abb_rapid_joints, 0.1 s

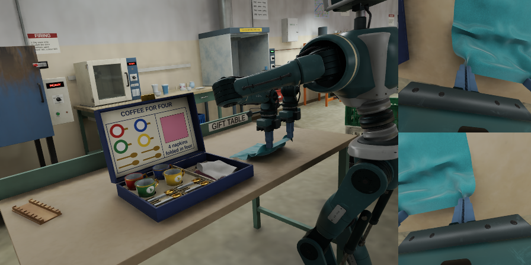R joints 97 13 -120 116 -97 62 103, 320 -19 76, 1 1 -100, -1 -100 -1, 2. L joints 76 46 -100 128 -111 80 85, 319 146 74, 1 0 -100, 0 -100 0, 2. Torso joints 425. Base. Camera -374 1139 449, 73 -64 -24, -67 -73 -10
T_ROB_R: MoveAbsJ [97.0,13.0,-119.6,115.7,-96.9,61.6,103.1], vmax, fine, tool0;
T_ROB_R: g_MoveTo 2.0;
T_ROB_L: MoveAbsJ [75.7,45.9,-100.3,127.9,-111.2,80.2,84.9], vmax, fine, tool0;
T_ROB_L: g_MoveTo 2.1;
Set_torso [424.7];
Set_base [0.0,0.0,0.0];

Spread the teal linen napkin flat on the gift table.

T_ROB_R: MoveAbsJ [95.1,11.6,-121.2,117.5,-100.7,61.2,107.6], vmax, fine, tool0;
T_ROB_R: g_MoveTo 0.0;
T_ROB_L: MoveAbsJ [73.0,46.2,-102.2,130.1,-115.4,79.8,87.8], vmax, fine, tool0;
T_ROB_L: g_MoveTo 0.0;
Set_base [-0.2,0.1,0.0];
